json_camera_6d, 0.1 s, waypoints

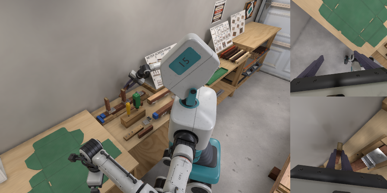R -158 -78 1501, -64 50 58, 75 57 33, 18. L -179 379 762, 0 77 64, -2 -64 77, 128. Base. Camera 1020, -1 -77 -64
{"right": {"position": [-0.158, -0.078, 1.501], "rotation": [0.163, -0.650, 0.742, 0.751, 0.569, 0.334], "gripper": 0.018}, "left": {"position": [-0.179, 0.379, 0.762], "rotation": [-1.000, 0.013, -0.009, -0.016, -0.641, 0.767], "gripper": 0.128}, "base": [0.000, 0.000, 0.000]}

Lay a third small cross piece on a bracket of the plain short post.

{"right": {"position": [-0.128, -0.103, 1.467], "rotation": [-0.129, -0.959, 0.251, 0.776, 0.060, 0.627], "gripper": 0.000}, "left": {"position": [-0.179, 0.378, 0.761], "rotation": [-1.000, 0.013, -0.010, -0.016, -0.641, 0.767], "gripper": 0.128}, "base": [0.000, 0.000, 0.000]}
